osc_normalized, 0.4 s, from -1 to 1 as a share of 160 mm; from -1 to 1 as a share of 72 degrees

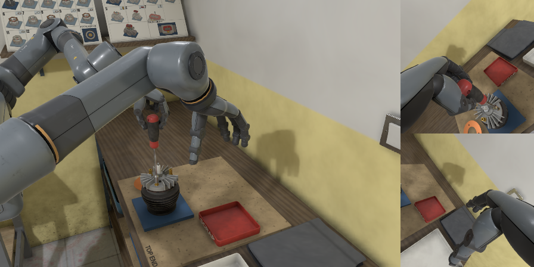R 514 -334 418, 0 0 -100, 94 35 0, 96, tips 17 -13 122, 29 106 123, 6 107 125, -18 107 121. L 487 -16 353, -1 0 -100, -98 18 1, 25, tips 16 -26 123, 26 -70 125, 6 -65 123, -13 -41 57. Base. Camera 223 -862 738, 40 81 -43, 89 -45 -2

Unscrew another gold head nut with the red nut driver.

[0.000, 0.000, 0.000, 0.000, 0.000, 0.000, -1.00, 0.000, 0.000, 0.000, 0.000, 0.000, 0.000, 0.000, 0.000, 0.000, 0.000, 0.000, 0.000, 0.003, 0.002, 0.004, 0.002, -0.004, 0.717, 0.79, 0.000, 0.000, 0.000, 0.000, 0.000, 0.000, 0.000, 0.000, 0.000, 0.000, 0.000, 0.000, 0.000, 0.000, 0.000]
